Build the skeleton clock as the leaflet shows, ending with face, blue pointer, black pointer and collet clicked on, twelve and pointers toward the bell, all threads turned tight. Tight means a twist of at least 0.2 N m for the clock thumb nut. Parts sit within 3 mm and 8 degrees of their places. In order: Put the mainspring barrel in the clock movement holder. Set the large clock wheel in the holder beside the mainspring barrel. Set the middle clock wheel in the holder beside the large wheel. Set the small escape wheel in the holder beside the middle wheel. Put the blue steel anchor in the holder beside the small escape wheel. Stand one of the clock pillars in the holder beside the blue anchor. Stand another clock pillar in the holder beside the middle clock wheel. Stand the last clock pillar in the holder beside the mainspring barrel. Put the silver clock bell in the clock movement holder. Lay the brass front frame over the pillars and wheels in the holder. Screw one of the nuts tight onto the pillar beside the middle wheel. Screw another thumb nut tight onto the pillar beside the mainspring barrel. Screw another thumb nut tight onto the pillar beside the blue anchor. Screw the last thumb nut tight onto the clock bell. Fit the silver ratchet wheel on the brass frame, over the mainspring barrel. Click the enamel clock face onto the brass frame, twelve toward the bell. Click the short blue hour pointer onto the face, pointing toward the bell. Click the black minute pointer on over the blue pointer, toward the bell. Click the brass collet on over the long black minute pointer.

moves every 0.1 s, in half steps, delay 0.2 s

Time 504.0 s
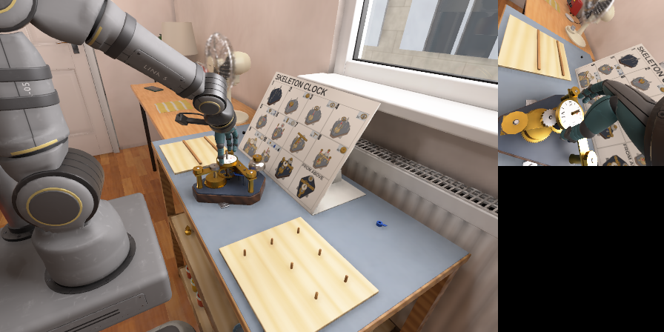C530 R487577403500600502528498596065t513501605i520578606m505578606e428491336

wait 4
R500506500
R500510500
R500512500
R502512499
R502510499
hold
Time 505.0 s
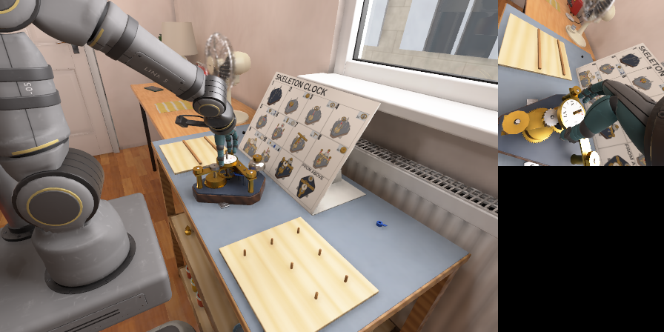C530 R486578404500600502528498596065t513501605i520578606m505578606e428491337

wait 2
Rt500502500i500499500m500498500
Rt500505500i500497500m500495500
hold
Rt500505500i500497500m500495500
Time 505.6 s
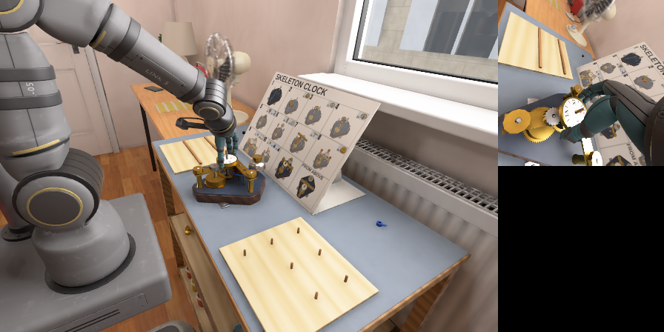C530 R486579403500600502528498596065t513501605i520578606m505578606e429491337

Rt500504500i500497500m500495500
Rt500504500m500495500
Rt500499500i500497500m500500499
hold
Ri500497500
Rt500502500i500501500m500499500
Rt500506500i500499500m500497500
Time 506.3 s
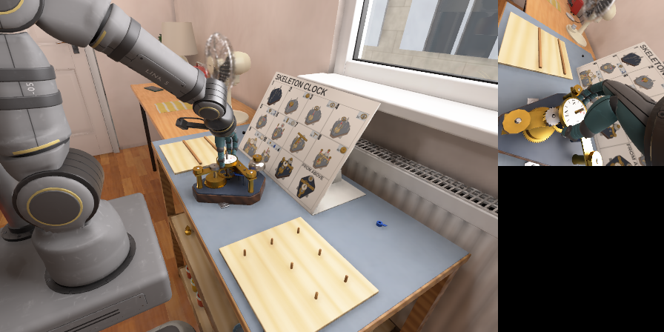C530 R486579403500600502528498596054t513506605i520573606m505572605e429491337

R502500499
Rt500506500m500497500
Ri500498500m500497500
Rm500496500
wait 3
R500496500
R500494500
hold
R502494499
hold
hold
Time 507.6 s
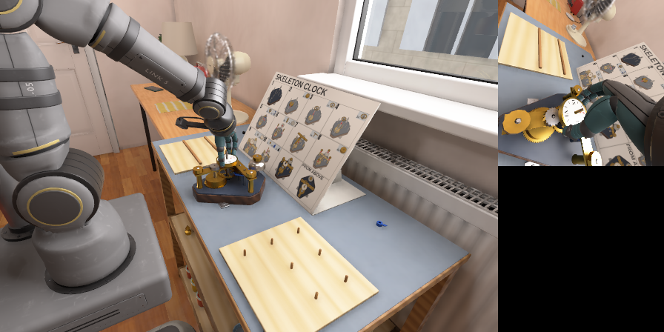C530 R486579404500600502528498596053t513506605i520572606m505572605e429491337

Rt501506500i500498500
Ri500497500m500497500
Rt500506500i500498500
hold
Ri500498500m500497500
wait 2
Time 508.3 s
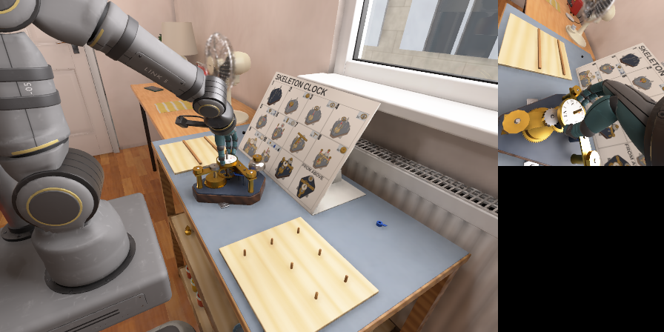C530 R486578403500600502528498596048t513509605i520570606m505569605e428491337

R501492502t500504500m500498500
R500482500t500499500i500503500m500502500
R502470499t500493500i500507500m500507500
R502464499t500489500i500508500m500510500
R502466499
R503472501
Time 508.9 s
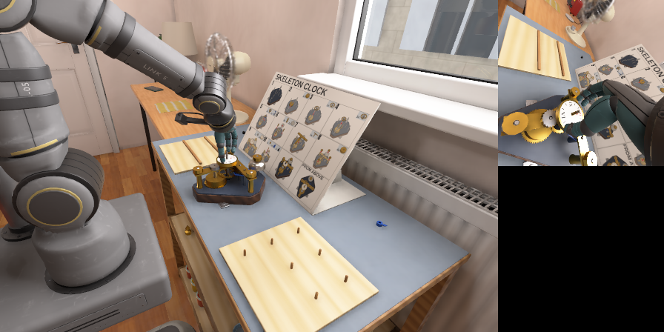C530 R486576404500600502528498596050t512509605i520572606m505571605e427491336

hold
R502492499
hold
hold
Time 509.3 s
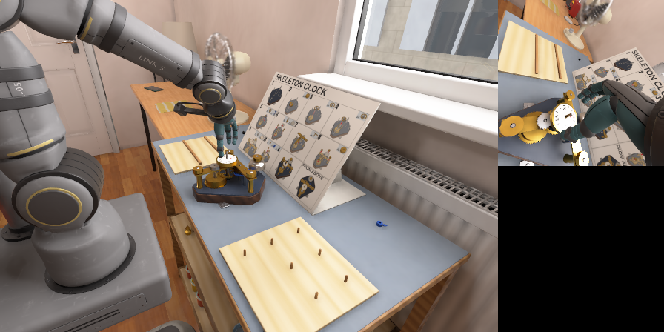C530 R486571404500600502528498596065t513500605i520577606m505578605e425491335

hold
Ri499501500m500499500
Rt500498500i498504500m499489498
Rt500494499i495508499m499470485
Rt500491499i494509498m499463469
Rt500491499i495507498m501470464
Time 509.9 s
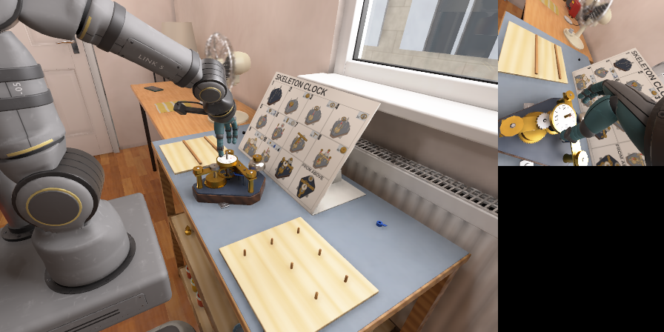C530 R486571403500600502528498596065t513500605i519579606m505576605e424491335

Rm501486474
Rm501496489
Rm500499494
Rm500500496
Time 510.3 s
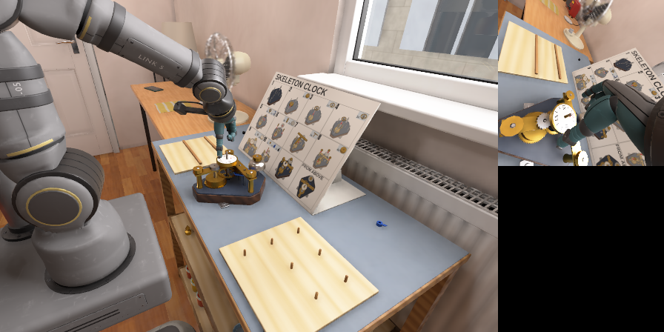C530 R486571403500600502528498596060t512490603i513588604m505537569e424491335

hold
R502494499t500508501i499492500m500500498
R502478499t500512497i499485491
R503458493500502500500t500515492i500483488
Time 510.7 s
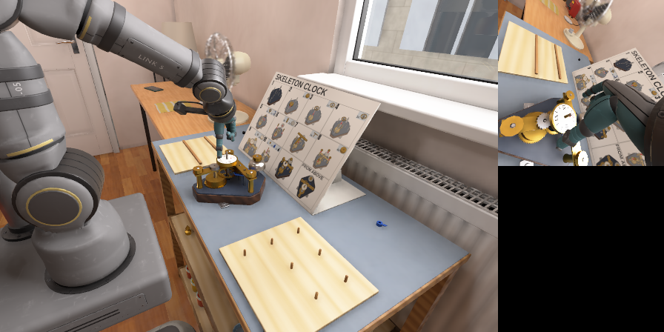C530 R486571403500600502528498596060t512490603i513588604m505537563e424491335

R508438474500504500500t500513487i500488488
R518432449500508500500t500510489i501490494
R537442419500514500500t501511493i501490498
R559460398498518501500t501510497
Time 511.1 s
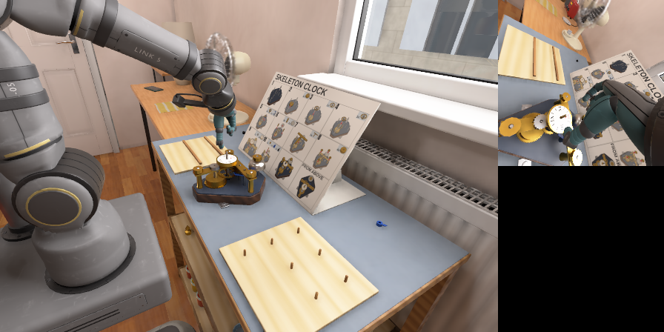C530 R487565402500600502529498596035t513506597i513570593m505536562e421491334

R579478392498522501500t501506499i501495500
R597490398498522501500i500496500
R611500410498520501500i500497500
R623506421498520501500
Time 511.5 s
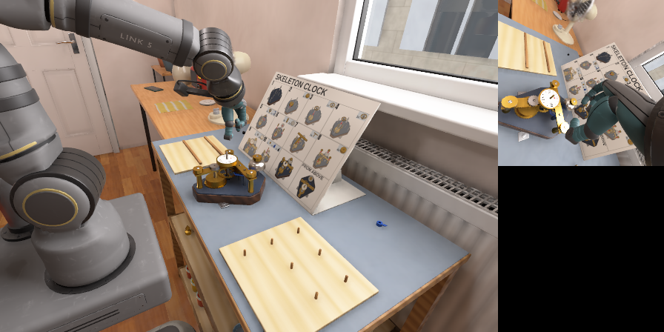C530 R495557388500600502538498593019t514517590i514560591m505536562e417492333

R632510435497520499500t500503500
R636512446497518499500t499500500i500499500
R638514457499516498500t500503499i501497499m500500498
R642518466499516498500t500503500i500500501m500501500
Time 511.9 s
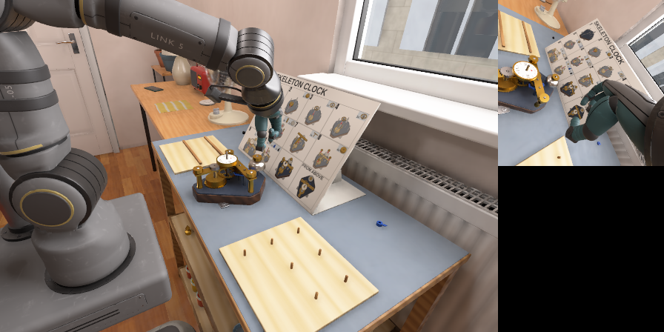C530 R514558374500600501548499588016t514518590i514557591m505536562e430491335

R643520473499516498500t500502500i500498500m500500499
R644522479499516498500t500501500i499502500m500500501
R644524486499514498500i500501500
R643526492501512497500
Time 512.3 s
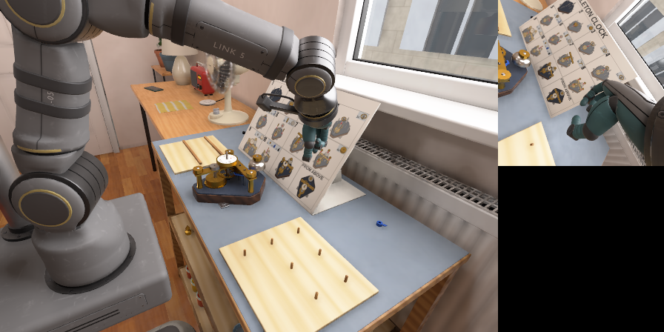C530 R537560368500600500556500583013t514521590i514556592m505537561e449495336

R643530496502512499500
R638534499502512499500
R626540502501510497500
R603546502501508497500
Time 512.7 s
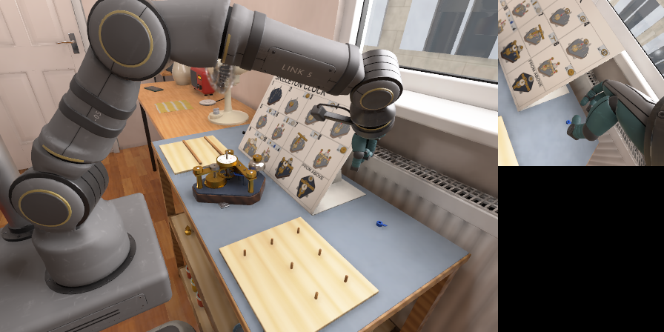C530 R560564365499600500562501579013t514521590i514557592m505536562e470506338

R570556503501506497500
R540564504
R518570503
R506572501
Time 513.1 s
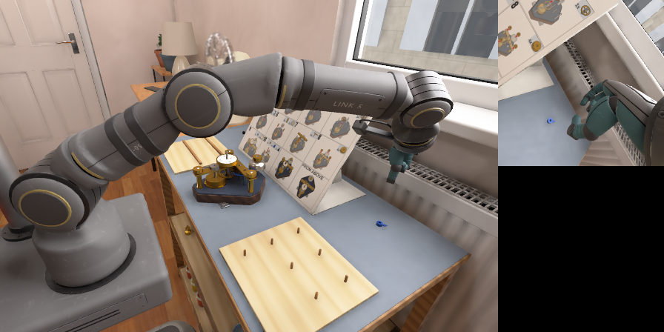C530 R578572365499600500565501576013t514521590i514557592m505536562e485525339

R501574502
R500572500
R500568500
R500562500
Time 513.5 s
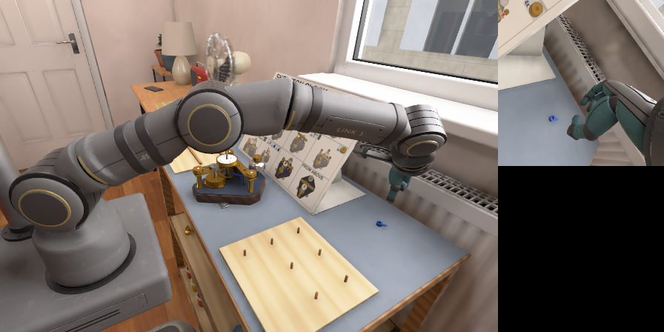C530 R580584365500600500566500575013t514521590i514557592m505536562e488529339

R500552500
R500538500
R500528500
R500520500
